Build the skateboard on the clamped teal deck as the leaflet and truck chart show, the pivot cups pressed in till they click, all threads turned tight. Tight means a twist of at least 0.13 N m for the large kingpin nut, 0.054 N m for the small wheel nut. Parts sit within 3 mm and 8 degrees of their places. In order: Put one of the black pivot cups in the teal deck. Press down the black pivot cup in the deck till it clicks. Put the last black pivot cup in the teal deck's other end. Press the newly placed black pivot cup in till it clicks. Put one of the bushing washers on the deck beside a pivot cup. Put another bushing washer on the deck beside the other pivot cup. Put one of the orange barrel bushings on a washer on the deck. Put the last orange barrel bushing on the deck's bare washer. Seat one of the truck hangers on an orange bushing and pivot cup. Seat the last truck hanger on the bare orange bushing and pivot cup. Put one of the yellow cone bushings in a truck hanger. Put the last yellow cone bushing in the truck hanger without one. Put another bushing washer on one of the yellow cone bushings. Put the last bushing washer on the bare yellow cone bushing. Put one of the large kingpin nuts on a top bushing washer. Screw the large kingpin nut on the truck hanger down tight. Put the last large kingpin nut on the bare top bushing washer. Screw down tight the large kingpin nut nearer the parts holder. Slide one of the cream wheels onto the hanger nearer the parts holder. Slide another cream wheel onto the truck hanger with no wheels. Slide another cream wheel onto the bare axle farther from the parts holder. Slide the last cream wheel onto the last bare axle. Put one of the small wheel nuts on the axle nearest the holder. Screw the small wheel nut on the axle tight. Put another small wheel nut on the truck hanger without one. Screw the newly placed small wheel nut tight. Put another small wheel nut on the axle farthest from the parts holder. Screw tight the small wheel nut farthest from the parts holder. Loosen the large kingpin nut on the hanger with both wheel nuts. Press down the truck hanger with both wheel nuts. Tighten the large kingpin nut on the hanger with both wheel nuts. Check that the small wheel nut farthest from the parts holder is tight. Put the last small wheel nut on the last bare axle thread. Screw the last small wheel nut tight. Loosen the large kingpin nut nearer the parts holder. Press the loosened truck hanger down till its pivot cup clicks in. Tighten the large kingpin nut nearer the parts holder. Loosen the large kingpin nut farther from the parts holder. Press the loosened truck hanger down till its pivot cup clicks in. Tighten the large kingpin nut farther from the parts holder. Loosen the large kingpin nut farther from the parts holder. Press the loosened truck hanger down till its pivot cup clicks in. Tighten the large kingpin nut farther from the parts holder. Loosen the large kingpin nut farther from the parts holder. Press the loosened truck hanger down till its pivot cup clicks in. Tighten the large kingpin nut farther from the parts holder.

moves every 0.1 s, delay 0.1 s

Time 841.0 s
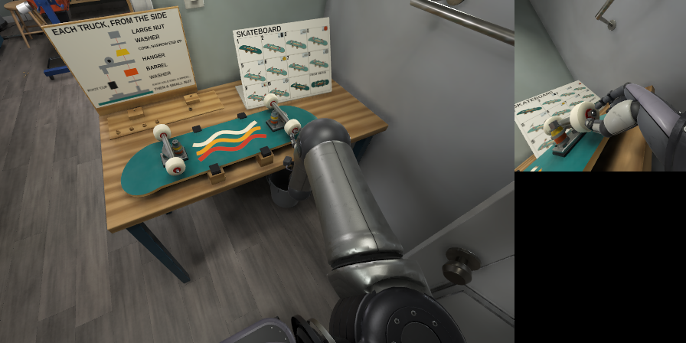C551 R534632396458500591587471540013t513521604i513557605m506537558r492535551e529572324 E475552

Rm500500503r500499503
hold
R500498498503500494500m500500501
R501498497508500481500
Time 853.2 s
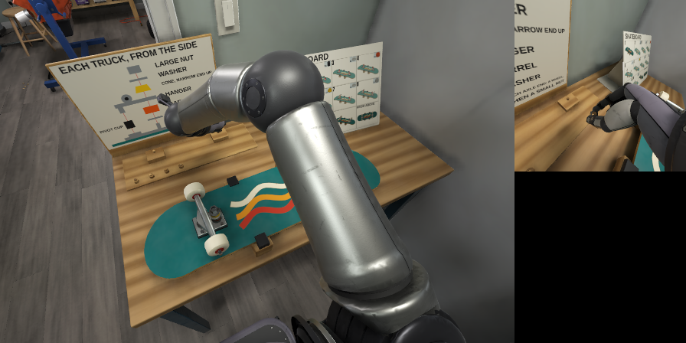C551 R464615382468587538577500563003t513528605i513549606m505537556r492535550e508537308 E475552

B441534500
B439535501
B439535501
B440534500
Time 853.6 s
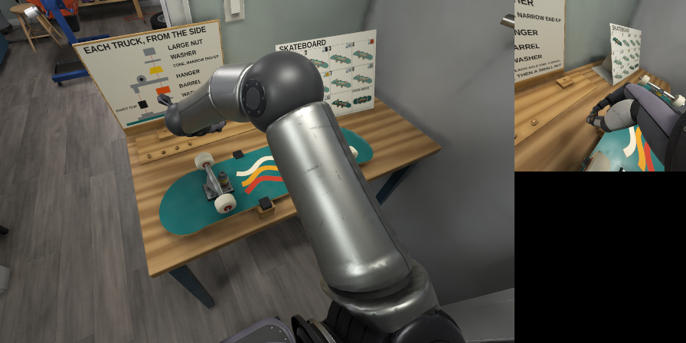C551 R464615382468587538577500563003t513528605i513549606m505537556r492535550e508537308 E475552

B443533500
R500500500 B446531500
B451528501
B458524500
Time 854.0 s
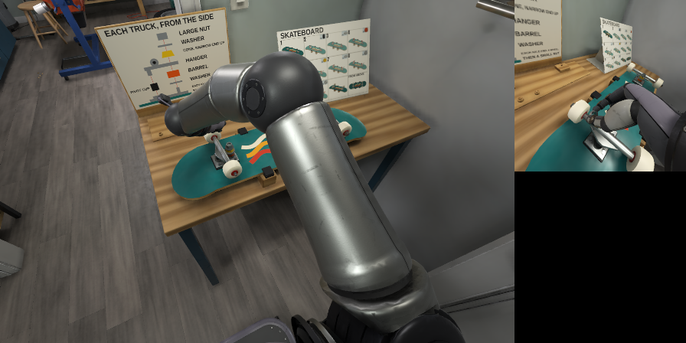C551 R464615383468587539577500563003t513528605i513549606m505537556r492535550e508537309 E475552

B465520500
B473515500
B482510500
B491505500
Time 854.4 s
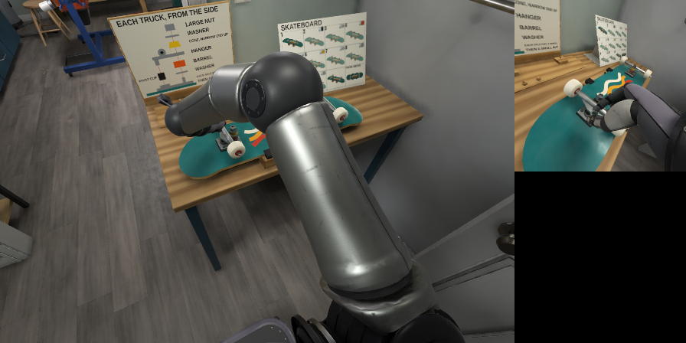C551 R464615383468587539577500563003t513528605i513549606m505537556r492535550e508537309 E475552

hold
hold
hold
hold
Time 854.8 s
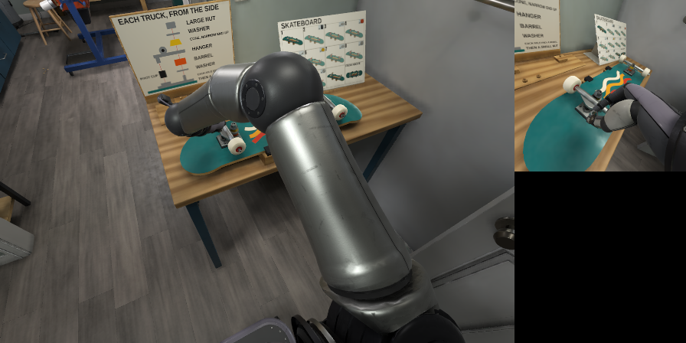C551 R464615382468587538577500563003t513528605i513549606m505537556r492535550e508537308 E475552

hold
R507498494507506510500
R515499491514512520500
R521499487519516527500
